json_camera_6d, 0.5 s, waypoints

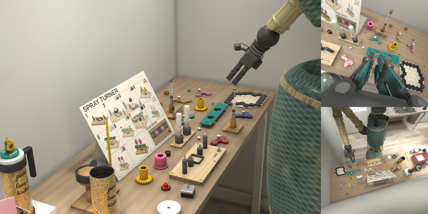R 307 -122 1911, -49 66 57, 42 -39 82, 11. Base. Camera 926, -3 -91 -41
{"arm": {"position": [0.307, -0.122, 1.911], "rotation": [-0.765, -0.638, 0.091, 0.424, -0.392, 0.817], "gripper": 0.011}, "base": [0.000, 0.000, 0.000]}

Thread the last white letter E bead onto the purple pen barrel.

{"arm": {"position": [0.301, -0.102, 1.910], "rotation": [-0.771, -0.633, 0.075, 0.399, -0.387, 0.831], "gripper": 0.000}, "base": [0.000, 0.000, 0.000]}
